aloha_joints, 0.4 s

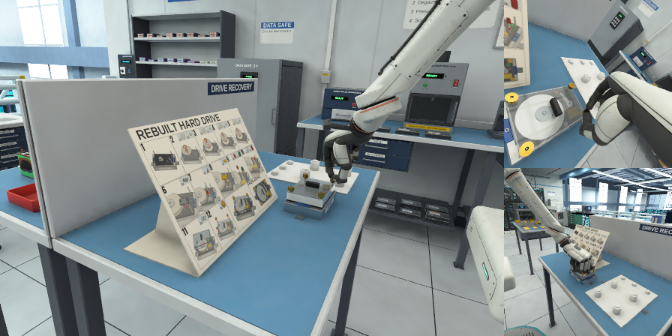R joints 17 11 135 -98 29 112, 511 -223 63, 1 -8 -100, 59 -81 7, 2, tips 24 50 155, 26 81 157, 9 64 89, -15 62 79, -31 59 72. Torso joints 590. Base. Camera 341 658 369, 43 -85 -31, -88 -47 4
[0.293, 0.198, 2.356, -1.712, 0.508, 1.957, 0.01, 0.024, 0.050, 0.155, 0.026, 0.081, 0.157, 0.009, 0.064, 0.089, -0.015, 0.062, 0.079, -0.031, 0.059, 0.072, 0.590, 0.000, 0.000, 0.000]

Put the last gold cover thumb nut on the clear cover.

[0.186, 0.296, 2.215, -1.410, 0.858, 1.885, 0.00, 0.026, 0.061, 0.150, 0.028, 0.070, 0.151, 0.009, 0.064, 0.088, -0.015, 0.062, 0.079, -0.030, 0.059, 0.072, 0.590, 0.000, 0.000, 0.000]
